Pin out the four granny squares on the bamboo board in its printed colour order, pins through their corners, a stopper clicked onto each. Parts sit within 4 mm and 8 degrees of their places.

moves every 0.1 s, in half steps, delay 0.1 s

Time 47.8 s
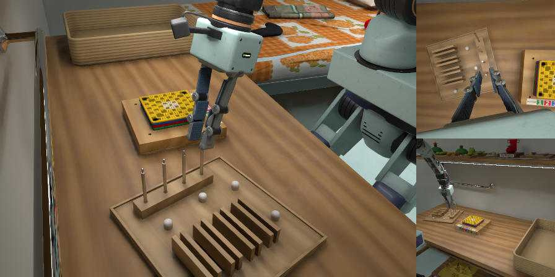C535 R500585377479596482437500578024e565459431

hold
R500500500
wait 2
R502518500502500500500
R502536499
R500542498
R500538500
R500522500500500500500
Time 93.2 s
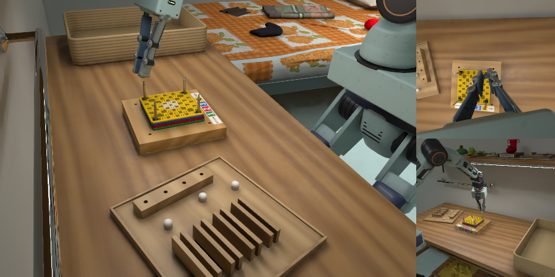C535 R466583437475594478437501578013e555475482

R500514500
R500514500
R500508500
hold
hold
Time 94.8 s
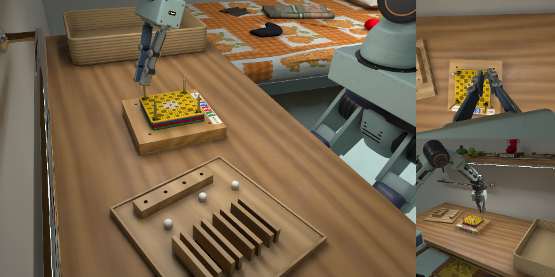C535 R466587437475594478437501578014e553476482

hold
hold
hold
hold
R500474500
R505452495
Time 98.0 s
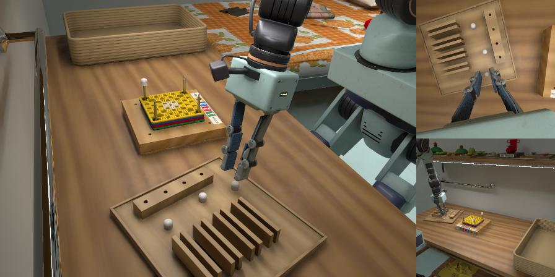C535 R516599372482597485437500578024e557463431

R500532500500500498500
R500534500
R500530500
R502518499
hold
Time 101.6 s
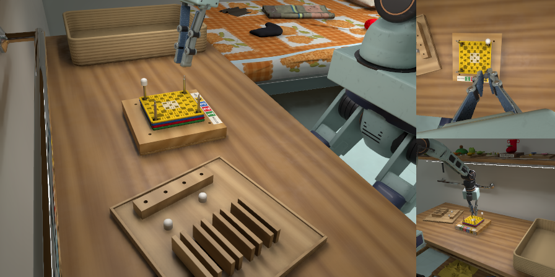C535 R489578446481597484437500578013e572462478

hold
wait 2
R498516500
R498530501500500502500
R498528501
R502518500
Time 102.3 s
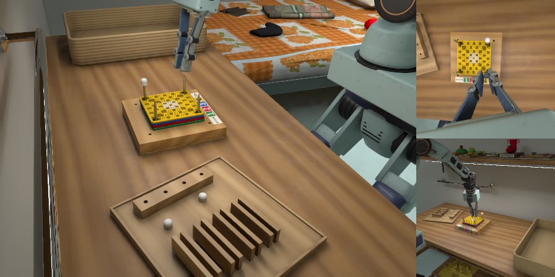C535 R489583446481597484437500578013e570464479

R500514500
R500514500
hold
R500502500
hold
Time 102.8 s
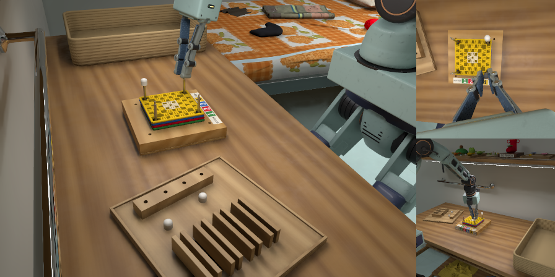C535 R489586446481597484437500578013e569465479

hold
R502516500500500498500
R506530499501500496500
R506524499
hold
R504522501
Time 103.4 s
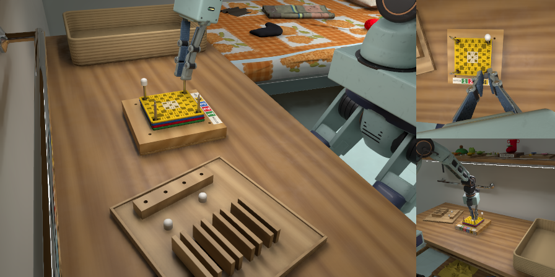C535 R489587446481597485437500578014e567465479

hold
hold
R501512502500500498500
R500504502500500500510
hold
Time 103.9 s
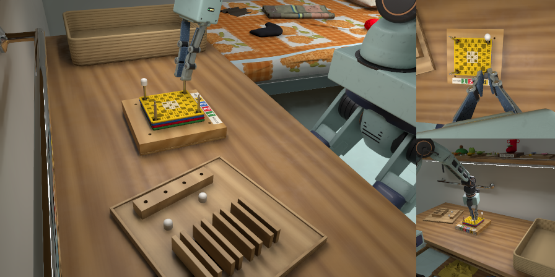C535 R489587446481597485437500578013e568465479

hold
R498500500
hold
hold
hold
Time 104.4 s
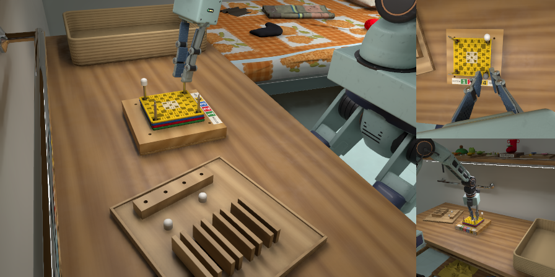C535 R489588446481597485437500578023e567465479

hold
hold
R500472500
R502450492e528484496
R501460459500500502500
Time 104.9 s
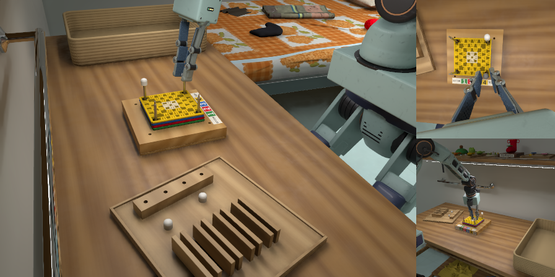C535 R488584446481597485437500578023e570463478

R500486422498500501500
R497504397498500501500
R498514395497500503500
R500518391497500503500
R500518393497500503500
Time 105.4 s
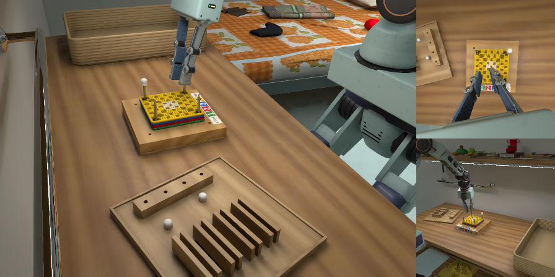C535 R488582423479596483437500578023e564462466

R500520393
R500520395497500503500
R498520395e463514446
R498520393495500503500
R500522393
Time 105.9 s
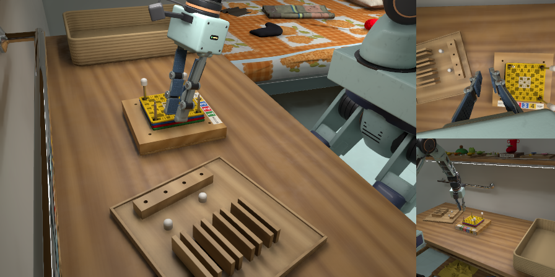C535 R488588394477595482438500578023e554465450

R500522393
R498522393497500503500
R498522395
R499522399497500503500
R500522402
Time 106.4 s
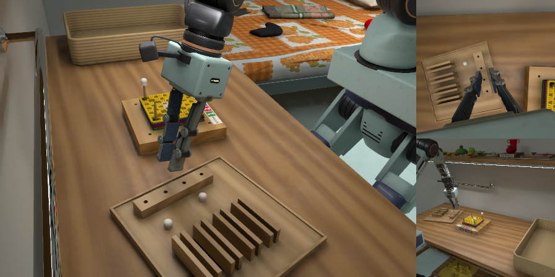C535 R488594365475595480438500578023e546472430

R500518418
R499514440498500501500e488524462
R499508469e493512484
Re499502498
hold
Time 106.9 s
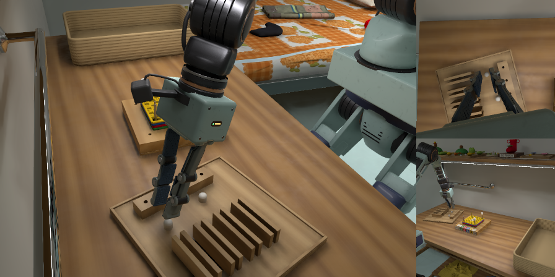C535 R487598348474594479438500578023e544477421

hold
hold
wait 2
R498506500
R498514500502498500500
R499526498
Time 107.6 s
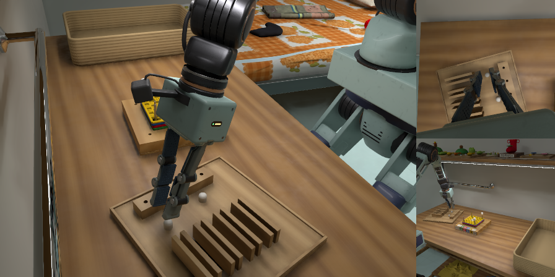C535 R487598348474594479437500578023e543478420

R500532498
R500534500
R500530500
R500518500
hold
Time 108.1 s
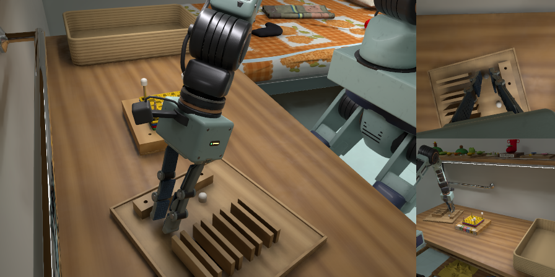C535 R487606348474594479437500577023e541481417

hold
hold
R500500502500500500476
hold
hold
hold
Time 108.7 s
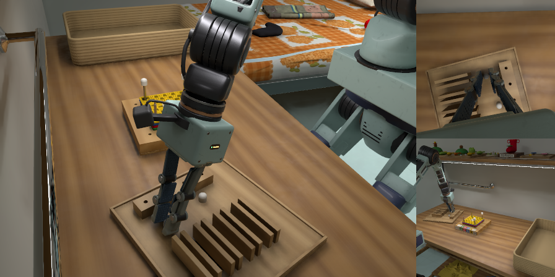C535 R487607348474594479437500577014e542481417

hold
hold
R500496500
R500472500
R499446504
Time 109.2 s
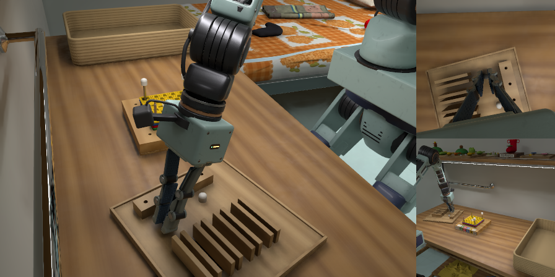C535 R487606348474594479437500577013e542481417

R497438522
R493446548500500500500
R487460575e511472566
R482474596e509476576
R480478606e513478579
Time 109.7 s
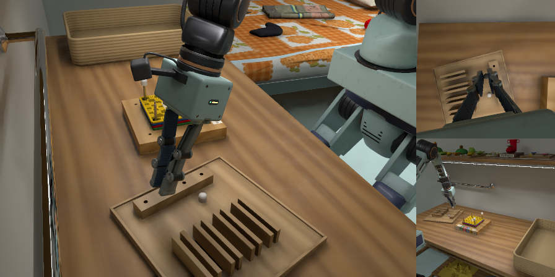C535 R485592361473594479437499578013e547472433

R480474604e517480578
R480468602e522482575
R480466602e524482573
R480464602e527484572
R480460602500500500500e531488571
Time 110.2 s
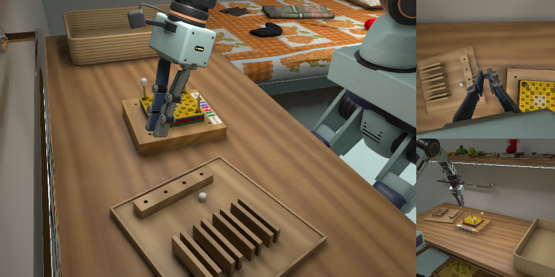C535 R480584390473594479437500578013e553466454

R481460600
R483464592
R487490567
R493518537
R496522516
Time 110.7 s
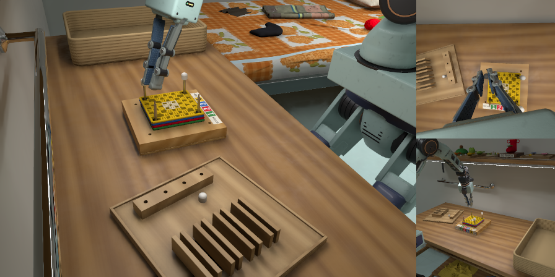C535 R476576412474594478437500577013e559465466

hold
hold
hold
hold
hold
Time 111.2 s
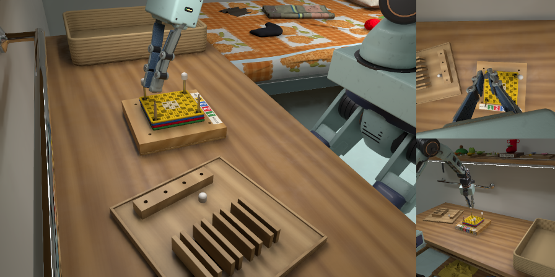C535 R475579414474594478437500577013e558466467

hold
R499512498
R497524497
R496526499
R500520502
R500516500
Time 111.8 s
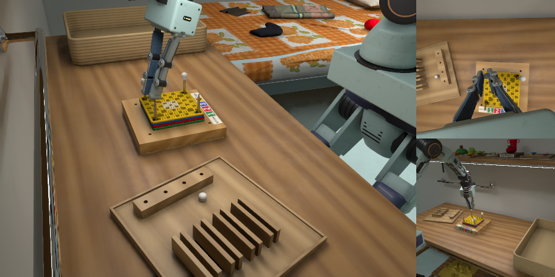C535 R475583414474594478437500578013e556468466

R500514498
hold
hold
hold
hold
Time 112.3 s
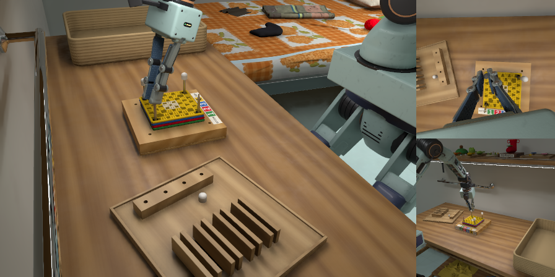C535 R475585413474594478437500577013e554468466

hold
R502510500500500498500
R504518501
R504522501500500498500
R505528503501500496500
R505530503
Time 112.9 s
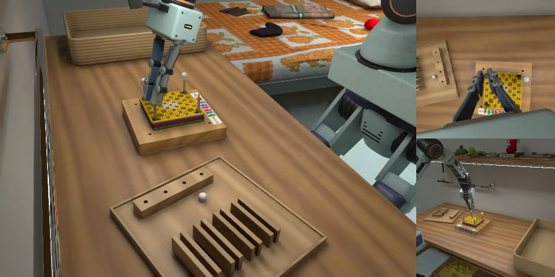C535 R475587413474594478437500577013e553469466

hold
hold
hold
R500514502500500498500
R498506501500500500510
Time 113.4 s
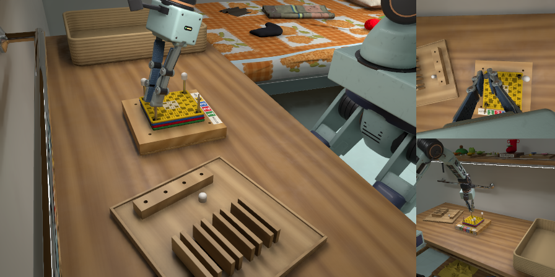C535 R475587414474594478437500578013e553469466

R498504500
hold
hold
hold
hold
R500472500
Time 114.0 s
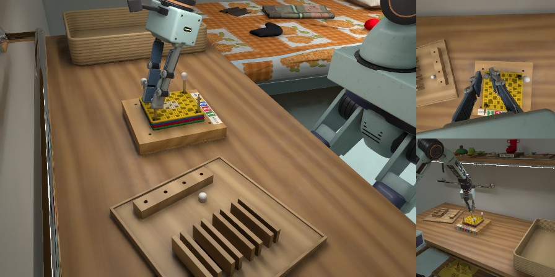C535 R475588413474594478437500578023e553469466

R501448496500498500500
R514458475502486500500e515492506
R526488451502472500500e495504503
R531508437502464499500e482510498
R533516436502462499500e475516494
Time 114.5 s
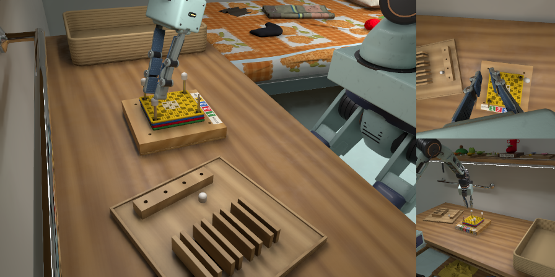C535 R479581406477594476427499568023e555468466

R530520439504462499500e472520496
R530518439504462501500
R530520443502462499500
R529522445502462499500
R526520449502464499500
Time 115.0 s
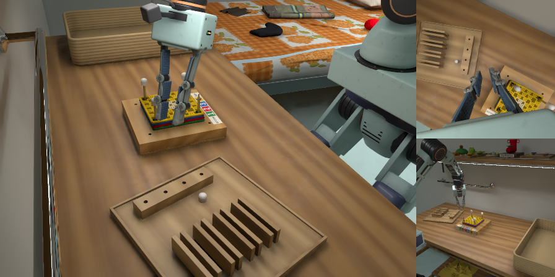C535 R487586390488595473407499537023e547474464

R529520447502462499500
R526522451502462500500
R526522451502462500500
R525522452504464499500
R523522454504464499500
